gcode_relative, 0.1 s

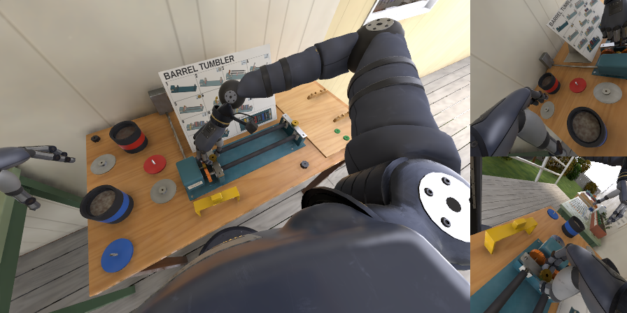R 400 -80 921, 0 -1 -100, -24 97 -1, 19, tips 15 28 124, 24 62 125, 6 62 125, -10 41 58, -21 40 53. L 430 300 1041, 0 0 -100, -87 50 0, 96, tips 15 12 123, 21 -106 124, 4 -106 125, -13 -107 122, -28 -104 102. Base. Camera 111 -29 1386, 47 -22 -85, -43 -90 0

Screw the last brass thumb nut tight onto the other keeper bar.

T1 G91 G1 X-0.8 Y0.0 Z0.0 A-0.1 B-0.1 C-4.0 S4.4
